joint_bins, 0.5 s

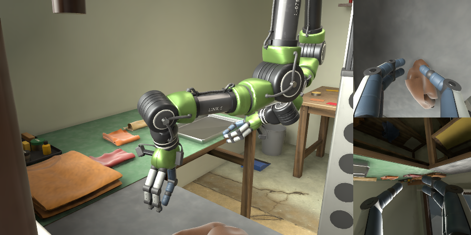R joints -84 -26 89 -66 -87 7, 301 -25 105, 75 43 -50, -50 87 -1, 40, tips 0 -29 146, 12 28 147, -12 28 147. L joints 55 -5 95 15 -109 37, 284 499 110, 2 28 -96, 0 -96 -28, 30, tips 0 24 146, 12 -23 146, -12 -23 147. Torso joints 774. Base. Camera -74 1053 534, 46 -83 -30, -87 -48 -1

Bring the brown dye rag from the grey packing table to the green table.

128 128 128 128 128 128 81 128 128 128 128 128 128 128 128 128 140 130 117 156 148 182 61 128 128 128 128 128 128 128 128 128 128 128 128 128
